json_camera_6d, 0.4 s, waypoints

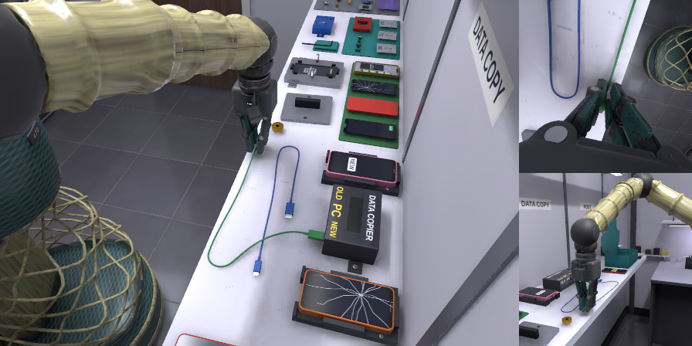R -5 -73 815, 3 70 72, -95 -19 23, 11. Camera 563, -3 -70 -72
{"arm": {"position": [-0.005, -0.073, 0.815], "rotation": [-0.297, 0.691, -0.659, -0.955, -0.192, 0.228], "gripper": 0.011}}

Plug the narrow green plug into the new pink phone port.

{"arm": {"position": [0.015, -0.074, 0.789], "rotation": [-0.643, 0.564, -0.518, -0.765, -0.445, 0.465], "gripper": 0.000}}
